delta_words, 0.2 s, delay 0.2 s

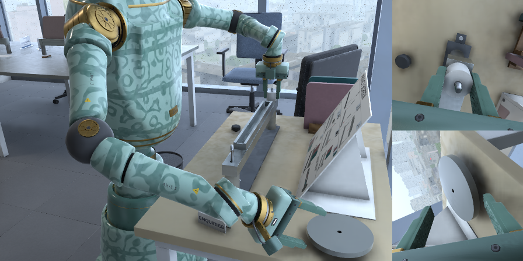R 215 497 646, 85 48 22, -47 88 -13, 73. L 262 418 1328, 3 99 10, 93 0 -36, 34. Base. Camera 559, -2 38 92, 100 4 0

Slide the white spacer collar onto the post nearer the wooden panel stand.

R right 0 L right 1 down 2 away 1 tipaway 0 open 22 B500500500
